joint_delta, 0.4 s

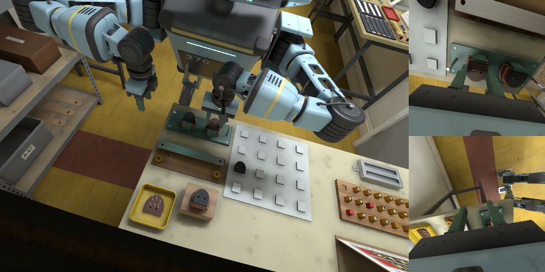R joints 135 46 -90 132 -77 91 -4, 374 -167 110, 0 0 -100, -100 0 0, 46. L joints 127 28 -90 132 94 -91 103, 344 81 66, 1 2 -100, 0 -100 -2, 42. Torso joints 325. Base. Camera 794 61 650, -55 0 -84, -23 96 15

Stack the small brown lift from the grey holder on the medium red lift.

L489500490501483505500492
